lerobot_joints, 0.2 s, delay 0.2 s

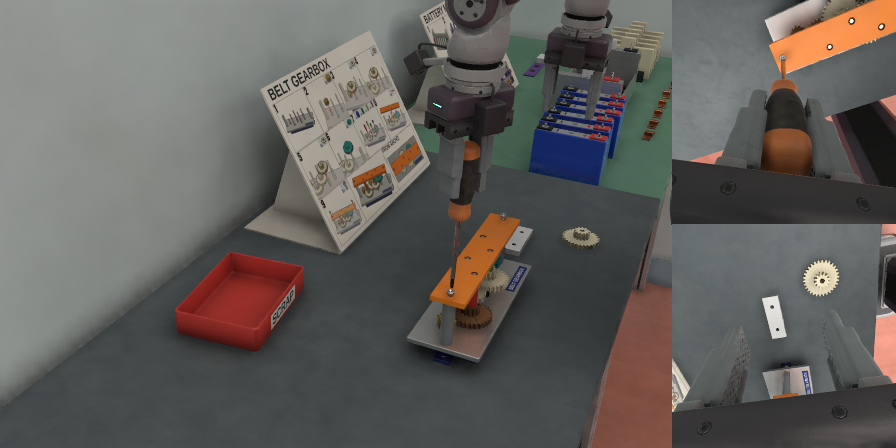R joints 17 10 27 118 0 24 -107, 346 -277 1081, 1 0 -100, -100 0 -1, 60. L joints -2 4 32 108 0 37 150, 383 175 1119, 0 0 -100, -54 -84 0, 30. Torso joints 850. Base. Camera 127 1055 1541, 38 -79 -47, -90 -45 2
{"right_j1.pos": 17.1, "right_j2.pos": 10.1, "right_j3.pos": 26.7, "right_j4.pos": 118.4, "right_j5.pos": -0.2, "right_j6.pos": 24.2, "right_j7.pos": -106.7, "right_grip.pos": 64, "left_j1.pos": -2.4, "left_j2.pos": 4.3, "left_j3.pos": 31.6, "left_j4.pos": 107.6, "left_j5.pos": -0.2, "left_j6.pos": 36.6, "left_j7.pos": 150.1, "left_grip.pos": 32, "t1.pos": 850.2, "forward.pos": 0.0, "left.pos": 0.0, "turn_left.pos": 0.0}

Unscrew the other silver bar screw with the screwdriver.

{"right_j1.pos": 17.1, "right_j2.pos": 10.1, "right_j3.pos": 26.7, "right_j4.pos": 118.4, "right_j5.pos": -0.2, "right_j6.pos": 24.2, "right_j7.pos": -106.7, "right_grip.pos": 64, "left_j1.pos": -2.0, "left_j2.pos": 4.0, "left_j3.pos": 31.6, "left_j4.pos": 107.9, "left_j5.pos": 0.3, "left_j6.pos": 36.4, "left_j7.pos": 97.3, "left_grip.pos": 22, "t1.pos": 850.3, "forward.pos": 0.1, "left.pos": -0.1, "turn_left.pos": 0.0}
